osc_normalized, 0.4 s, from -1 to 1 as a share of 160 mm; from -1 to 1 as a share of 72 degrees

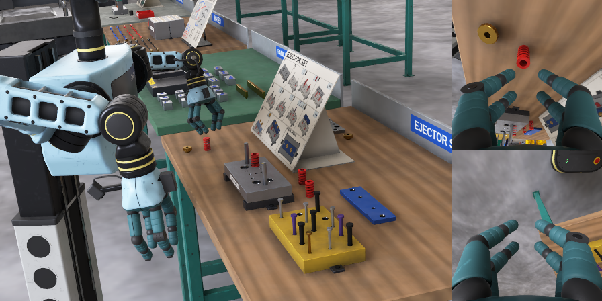R 268 -451 1021, 14 0 -99, 0 100 0, 22, tips 19 -19 131, 19 19 131, -19 19 131, -19 -20 131. L 206 550 896, 22 -25 -94, 76 65 1, 30, tips 19 23 131, 19 -23 131, -19 -23 131, -19 23 131. Base. Camera 521 -1387 1521, -13 93 -34, 99 11 -8

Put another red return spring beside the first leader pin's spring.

[0.003, 0.002, 0.000, 0.000, 0.000, 0.000, 0.60, 0.000, 0.000, 0.000, 0.000, 0.000, 0.000, 0.000, 0.000, 0.000, 0.000, 0.000, 0.000, 0.000, 0.000, 0.000, 0.000, 0.000, 0.000, 0.46, 0.000, 0.000, 0.000, 0.000, 0.000, 0.000, 0.000, 0.000, 0.000, 0.000, 0.000, 0.000, 0.000, 0.000, 0.000]
